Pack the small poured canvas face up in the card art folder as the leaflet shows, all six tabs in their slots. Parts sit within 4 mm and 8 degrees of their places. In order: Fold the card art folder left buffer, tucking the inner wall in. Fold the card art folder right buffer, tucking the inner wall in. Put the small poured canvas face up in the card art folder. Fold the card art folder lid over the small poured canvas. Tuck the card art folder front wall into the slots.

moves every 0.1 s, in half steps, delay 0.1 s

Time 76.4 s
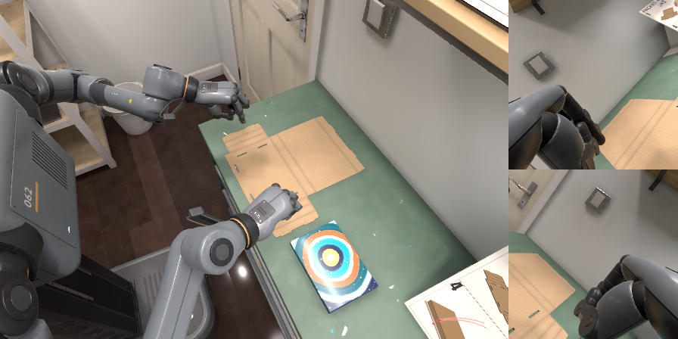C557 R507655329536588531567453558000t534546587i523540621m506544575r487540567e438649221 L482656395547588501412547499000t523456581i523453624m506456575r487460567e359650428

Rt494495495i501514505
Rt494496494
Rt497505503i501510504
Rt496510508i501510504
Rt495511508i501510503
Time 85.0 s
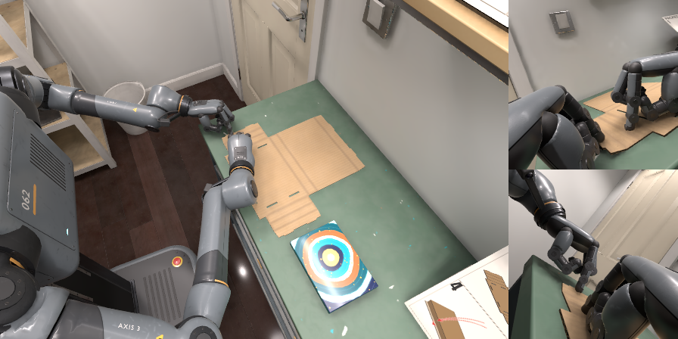C557 R478688395499577563498437577000t524543581i523546623m506544575r487540567e465649262 L469687410554579469416550481000t523456581i524449625m506456575r487460567e335648421

R499536506i500502500 L503504506498500500500
Li500505498
R499536506 Li500505498
R499536504i500503501 L503500504507498503500i500505498
R500536502496498501500 L500488502518496509500i500506498
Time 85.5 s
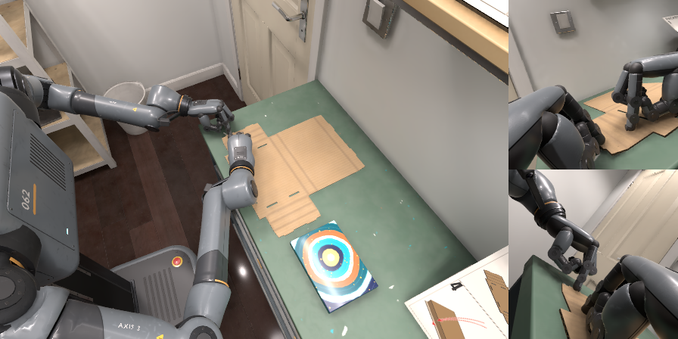C557 R478688395499578563498437578000t524543581i523547624m506544575r487540567e465649262 L468687410554579470416550481000t523456581i523453624m506456575r487460567e335648421

R502536500496496501500 L497482507527494514500
L494490515529496515500i500501500
L495500517527500518500i500498501
Ri500499500 L498504514527500518500i500498501
L504512510524500520500
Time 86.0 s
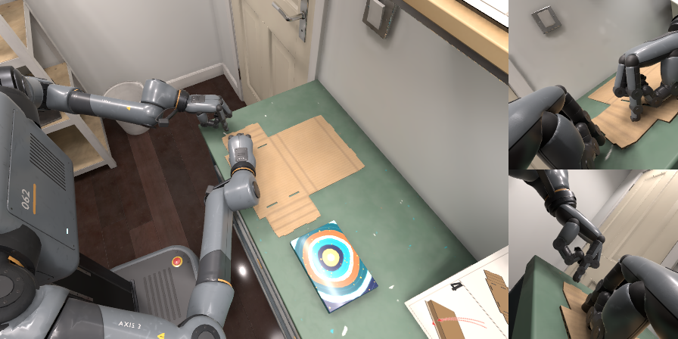C557 R478688395497577564496436577000t524544581i524549624m506544575r487540567e467646262 L466684413543590492410542490000t523456581i523453624m506456575r487460567e335648420

Ri500498499 L507520507520500525500
L507520505514500522500
R501534506i500498499 L503512506506500511500
Ri500495498
hold
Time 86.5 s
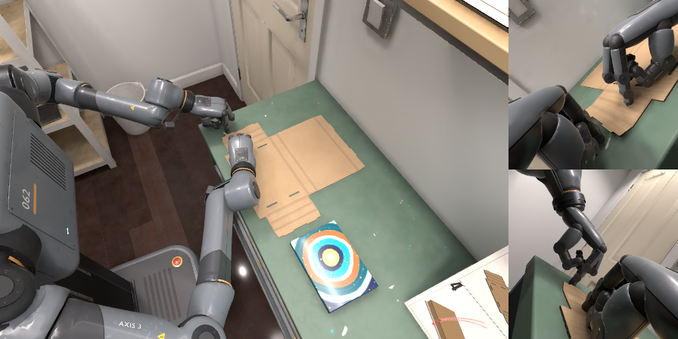C557 R478688395497577564497436577000t524544581i524551625m506544575r487540567e467646262 L466687414528596506404529495000t523456581i524452624m506456575r487460567e341647425

hold
Ri499494498
Ri499493497 Li500501500
L505506507
Ri499493497 L506508509
Ri499492497 Li500501500
Ri499491496
